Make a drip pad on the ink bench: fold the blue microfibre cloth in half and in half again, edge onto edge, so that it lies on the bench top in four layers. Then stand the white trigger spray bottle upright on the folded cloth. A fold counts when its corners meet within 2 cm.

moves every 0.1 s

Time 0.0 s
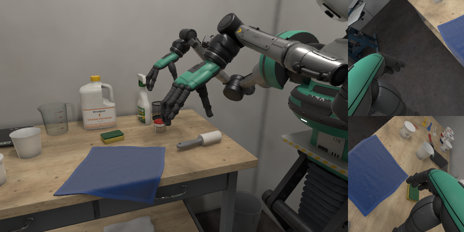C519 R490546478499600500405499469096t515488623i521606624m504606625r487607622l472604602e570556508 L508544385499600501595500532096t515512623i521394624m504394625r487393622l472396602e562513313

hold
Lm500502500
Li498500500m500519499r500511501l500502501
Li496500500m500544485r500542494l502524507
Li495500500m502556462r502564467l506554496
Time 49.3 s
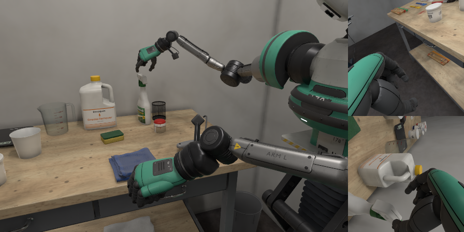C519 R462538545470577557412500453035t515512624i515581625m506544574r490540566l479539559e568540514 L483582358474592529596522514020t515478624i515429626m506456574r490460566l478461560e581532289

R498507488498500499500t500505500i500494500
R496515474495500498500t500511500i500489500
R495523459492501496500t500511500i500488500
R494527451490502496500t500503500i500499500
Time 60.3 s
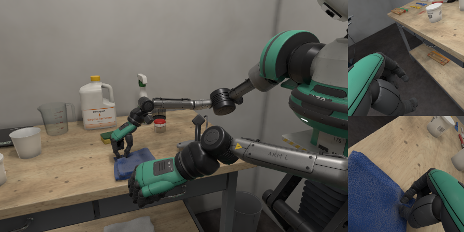C519 R448608449498600500408498462000t514537623i517556624m507543568r490541560l478540554e551566486 L483582358474592529596522514020t515478624i515429626m506456574r490460566l478461560e581532289

R497502498t502485502i498515501m500501506
R497502498t501486501i498513501r500500502
R497502498t501489501i498510501m500500502r500500501
R497502499t501490501r500500501l500500501
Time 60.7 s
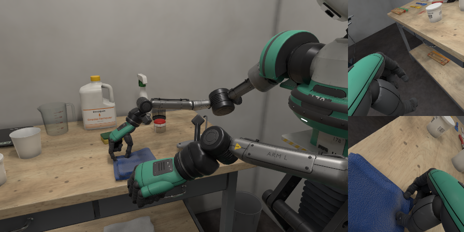C519 R447608448498600500408498462015t515527623i515570625m507544573r490540565l479539559e550566485 L483582358474592529596522514020t515478624i515429626m506456574r490460566l478461560e581532289

R498502499t501499501i501500500
R499501500t502520495i503480495m500500498r500500499l500501499
R500500500t504538486i506463486m500500497r500500497l501500497
R500497500t506546478i507458479m500500497l501501497
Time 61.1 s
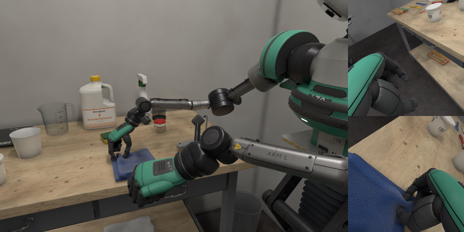C519 R446608448499600500408499462000t516537621i517557622m507544573r490540565l479539558e549566484 L483582358474592529596522514020t515478624i515429626m506456574r490460566l478461560e581532289

R500496500t504531485i505473486m500500497r500500497l501501497
R500496500t503524490i503479491m500500497r500500497
R500498500t502517493i502485494m500500497l500500498
Rt501511497i501490497m500500497r500500497l500500498
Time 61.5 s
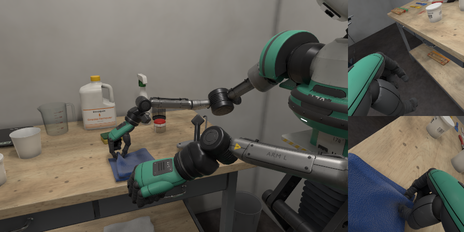C519 R446607448499600500408499462000t516540622i517558623m507544569r490540561l479540555e549565484 L483582358475592529596522514020t515478624i515429626m506456574r490460566l478461560e581532289

Rt500506499i500495499m500500497l500500498
Rt500504500i500496500
R500498500t500498500i500501500m500500501r500500501l500500501
R500497500t500488501i499509501r500501503l501499502
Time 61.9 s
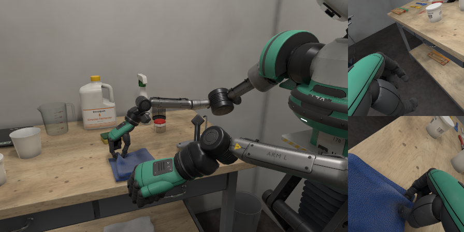C519 R446607448499600500408498462000t515538623i516559624m507544566r490540559l479540554e549565484 L483582358474592529596522514020t515478624i515429626m506456574r490460566l478461560e581532289

R500496500t500482501i499514501m499500508r500499504l500499505
R500496500t500483501i499514501
R500495500r500499503l500500504
R500495500i500503500
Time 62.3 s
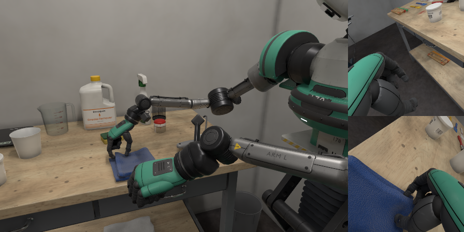C519 R446605448499600500408498462023t515521624i515574625m506544574r490539564l478539558e549565484 L483582358475592529596522514020t515478624i515429626m506456574r490460566l478461560e581532289

R500493500
R500491500r500501501
R501487500
R502484501r500501501
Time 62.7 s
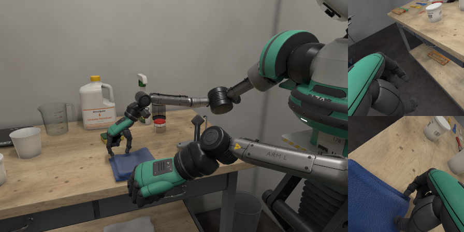C519 R446602448498600500408498462025t515519624i515575625m506544574r490540565l479539560e548564485 L483582358475592529596522514020t515478624i515429626m506456574r490460566l478461560e581532289

R503480501
R503479501
R503483501
R502488501
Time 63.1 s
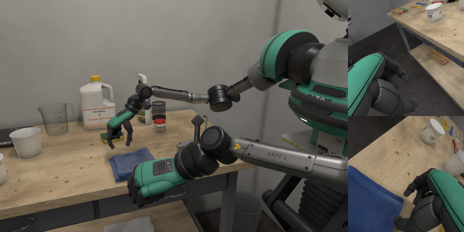C519 R447595448498600500408498462025t515519624i515575625m506544574r490540566l479539560e548562487 L483582358475592529596522514020t515478624i515429626m506456574r490460566l478461560e581532289

R501493500
R500497500
hold
hold
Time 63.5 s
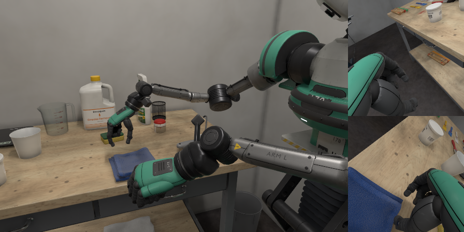C519 R448592448498600500408498462025t515519624i515575625m506544574r490540566l479539560e548562487 L483582358475592529596522514020t515478624i515429626m506456574r490460566l478461560e581532289

R496505500500500499500t500504500i500496500
R492512499501500498500
R489520498501500497500t500500501i500499500
R488525498502500497500t501511499i501489498m500500499r500500499l500500499
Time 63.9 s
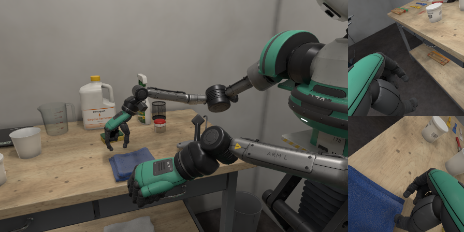C519 R445598448502600500408502462021t515521624i515572625m506544574r490540566l479539560e546562484 L483582358474592529596522514020t515478624i515429626m506456574r490460566l478461560e581532289

R489526499t500501500i500498500m501500500r499500500l501500500
R492523499501500498500t501510498i501490498m500500499r500500499l500500499
R496518500t499496501i499504501m500500501r500500501l500500501
R499512500t500497501
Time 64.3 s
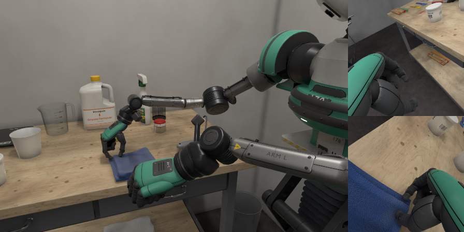C519 R442607448505600502408505462013t515527624i516567625m506544574r490540566l479539560e543562479 L483582358475592529596522514020t515478624i515429626m506456574r490460566l478461560e581532289

R500506500
R500502500t500497500
Rt500497500l500500499
hold
Rt500502500i500497500
R502500501t500504500i500495500
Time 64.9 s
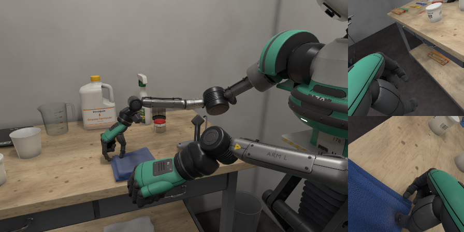C519 R441608448504600502408505462017t515524624i515570625m506544575r490540566l478539559e543563478 L483582358475592529596522514020t515478624i515429626m506456574r490460566l478461560e581532289

R503500501i500495500
R503500501t500504500i500495500
R503500501t500503500i500495500
R503500502t500503500i500494500
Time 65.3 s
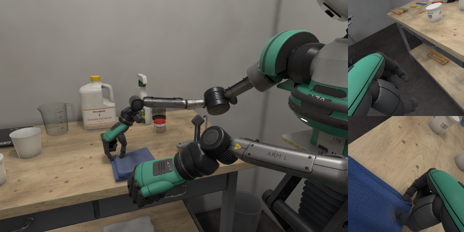C519 R443608448504600502408505462008t515530624i515563626m506544575r490540566l478539559e544563479 L483582358474592529596522514020t515478624i515429626m506456574r490460566l478461560e581532289

R503500502t500503501i500494500
R503500502i501494500
R504500501t500503501i501494500
R504500501t500505500i501493500
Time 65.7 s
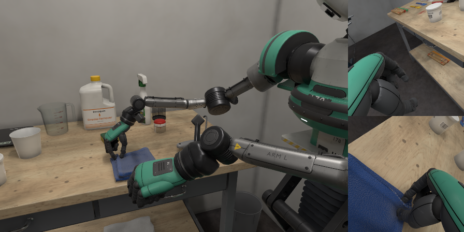C519 R444608449504600502408505462001t515534625i516557626m506544575r490540566l478539559e545563481 L483582358474592529596522514020t515478624i515429626m506456574r490460566l478461560e581532289

R503500501t500506499i501493499
R502500502t500506499i501492498
R502500501t500506500i501492498
Rt501509497i502489496m500500499r500500499
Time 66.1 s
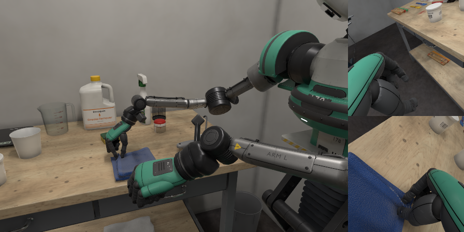C519 R445607449504600502408505462000t515536625i516555626m506544575r490540566l478539559e546564482 L483582358474592529596522514020t515478624i515429626m506456574r490460566l478461560e581532289

Rt503527488i505471486m500500497r500500497l501500498
Rt506543475i510455471
Rt507547470i511452465m500500497r500500497l501501497
Rm500500497r500500497
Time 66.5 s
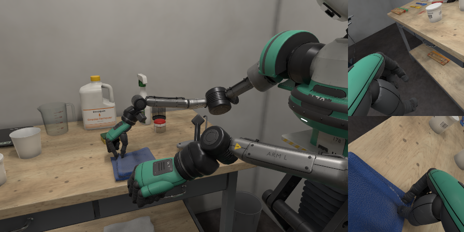C519 R445607449504600502408505462000t515538624i516553626m506544571r490540563l479540557e546564482 L483582358474592529596522514020t515478624i515429626m506456574r490460566l478461560e581532289

Rt507546471i511453466m500500497r500500497l500500498
Rm500500497r500500497l500500498
Rm500500497r500500497l500500498
Rm500500497l500501498
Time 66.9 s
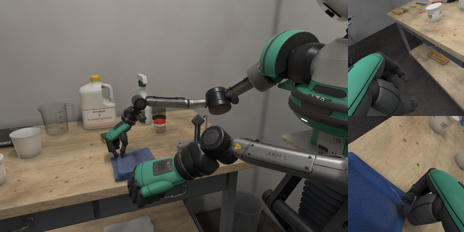C519 R445608449504600502408505462000t515539624i516554626m506544567r490540559l479540554e546564482 L483582358474592529596522514020t515478624i515429626m506456574r490460566l478461560e581532289

R500500500m500500497r500501497l500501498
R500496500m500500497l500501498
R500490500l500501498
R499484500m500501498r499501499
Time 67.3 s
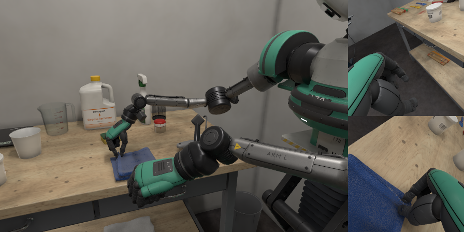C519 R445605449504600502408505462000t515539624i516554626m506544564r491541557l478541552e546563482 L483582358475592529596522514020t515478624i515429626m506456574r490460566l478461560e581532289

R498481500
R493483498r499501499
R488490495r500501499
R489503494r500502499
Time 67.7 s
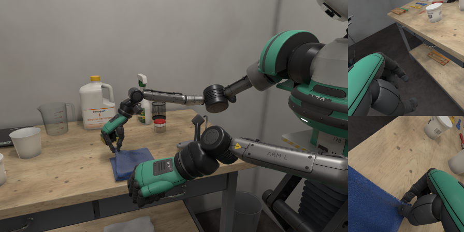C519 R442600448504600502408505462000t515539624i516554626m506545563r490542556l478542551e543561481 L483582358474592529596522514020t515478624i515429626m506456574r490460566l478461560e581532289

R492513495
R496515497
R499512499
R500506500
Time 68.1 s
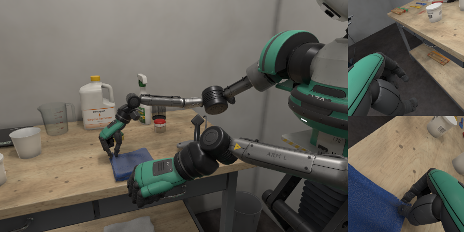C519 R440605447504600502408505462000t515539624i516554626m506545563r490543556l478542551e541562478 L483582358475592529596522514020t515478624i515429626m506456574r490460566l478461560e581532289

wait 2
R500500500
Rt507544473i511455469
R500499500t504530484i507467481m500500502r500499502l500500501
R500498500t501500497i502495496m500499507r500499504l501497503
R500497500t500477500i499524499r500496507l501498507
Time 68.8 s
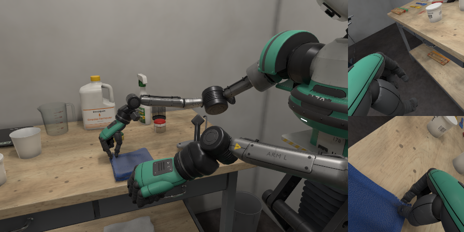C519 R440605447504600502408505462000t515538624i516554626m506544565r490542558l478541552e541562477 L483582358475592529596522514020t515478624i515429626m506456574r490460566l478461560e581532289

R500497500t500473500i499529499r500498508
R500496500t500472500i498531499m500500502l500500504
R500495500t500488500i499512500m500500505l500500502
R501493500t500498500i500501500m500500504
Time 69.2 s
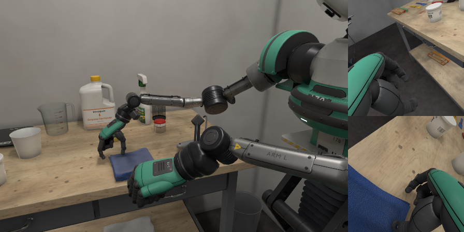C519 R440604447504600502408505462039t516510624i515585625m506544571r490540565l479539558e541561478 L483582358475592529596522514020t515478624i515429626m506456574r490460566l478461560e581532289

R501491500r500500501l500500501
R501482502
R501472505501500501500
R504462515503499502500
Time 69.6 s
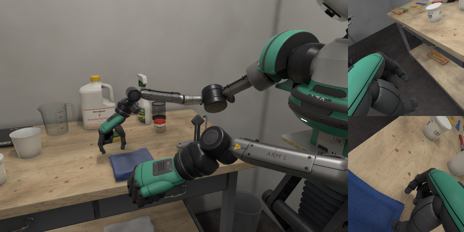C519 R440599447504600502408504462036t515512624i515582625m506544574r490540566l478539559e541560479 L483582358475592529596522514020t515478624i515429626m506456574r490460566l478461560e581532289

R507457526505499503500
R511457538507499504500
R513461547509498504500
R514465551510498504500
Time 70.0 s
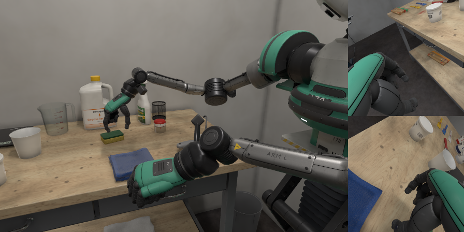C519 R444580462498599512408503461036t515512624i515582625m506544574r490540566l478539559e545555490 L483582358475592530596522514020t515478624i515429626m506456574r490460566l478461560e581532289

R514466552510498505500
R514466552510498505500
R515466552510498505500
R515467552510498505500
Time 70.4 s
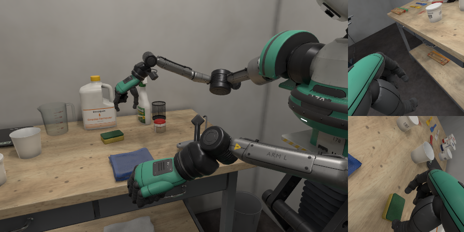C519 R450566484490596525409502459036t515512624i515582625m506544574r490540566l478539559e553547503 L483582358475592530596522514020t515478624i515429626m506456574r490460566l478461560e581532289

R515467552510498505500
R514467552511498506500
R514466552511498506500
R514466552510498505500
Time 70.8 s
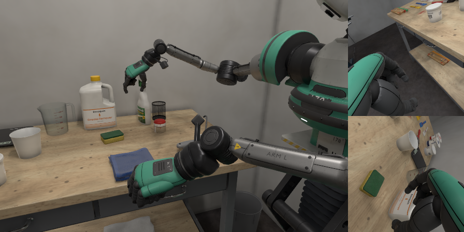C519 R455555503482591537410500456036t515512624i515582625m506544574r490540566l478539559e562539512 L483582358475592530596522514020t515478624i515429626m506456574r490460566l478461560e581532289

R514466553510498505500
R514467553510499505500
R514469553511499505500
R511476552510499505500
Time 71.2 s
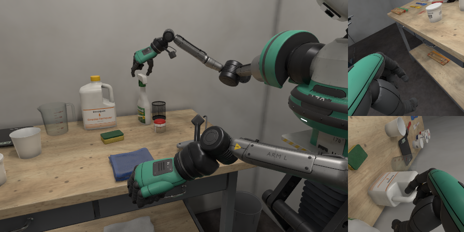C519 R461539527474582550411500454036t515512624i515582625m506544574r490540566l478539559e566540513 L483582358475592530596522514020t515478624i515429626m506456574r490460566l478461560e581532289

R507486549508499504500
R502499539505499502500
R498508526503500501500
R497508513
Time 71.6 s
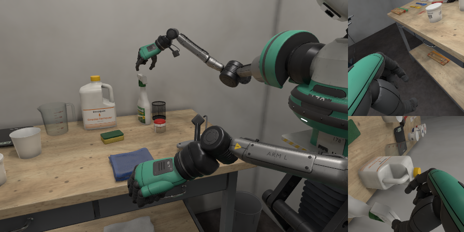C519 R462537543470577556412500452036t515512624i515582625m506544574r490540566l478539559e566541513 L483582358474592529596522514020t515478624i515429626m506456574r490460566l478461560e581532289

hold
hold
hold
hold
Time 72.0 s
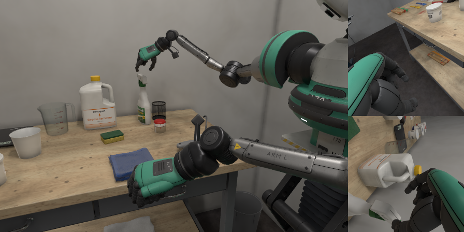C519 R462538544470577556412500453036t515512624i515582625m506544574r490540566l478539559e566541513 L483582358474592529596522514020t515478624i515429626m506456574r490460566l478461560e581532289

R498506504t500502500i500497500
R495512508t500504500i500495500
R493517513i500495500
R492520515t500504500i500496500
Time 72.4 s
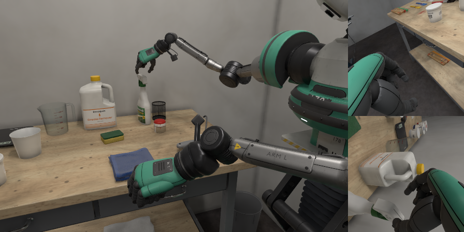C519 R460542547470577556412500453031t515515624i515577625m506544574r490540566l478539559e566541513 L483582358474592529596522514020t515478624i515429626m506456574r490460566l478461560e581532289

R492520515t500503500i500497500
R493519514t501518497i502482497m500500498r500500498l501500498
R494514511t500501500i500499500m500500501r500500499l501500500
R496510508i499503501m500500501r500500501
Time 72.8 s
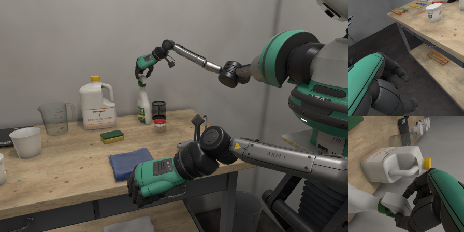C519 R458549553470577556412500453016t516524623i516567624m506544573r490540565l479539559e565541512 L483582358474592529596522514020t515478624i515429626m506456574r490460566l478461560e581532289

R498505504r500500501
hold
Ri500501500
hold
Rt500504500i500496499
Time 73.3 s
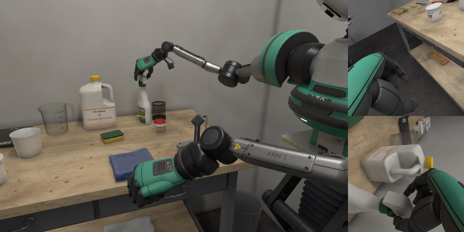C519 R457551554470577556412500453026t515518624i515575626m506544575r490540566l479539559e565541512 L483582358475592529596522514020t515478624i515429626m506456574r490460566l478461560e581532289

Rt500505500i500494499
Ri500495500
Rt500504500i500496500
Rt500499500i500497500
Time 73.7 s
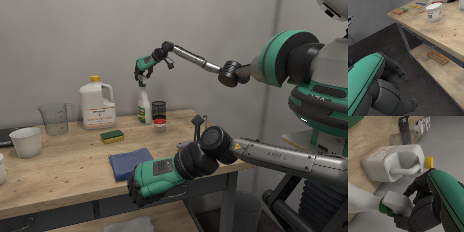C519 R457551554470577556412500453020t515522624i515570625m506544575r490540566l479539559e565541512 L483582358474592529596522514020t515478624i515429626m506456574r490460566l478461560e581532289

Ri500496500
Ri500496500
Ri500496500
Ri500496500
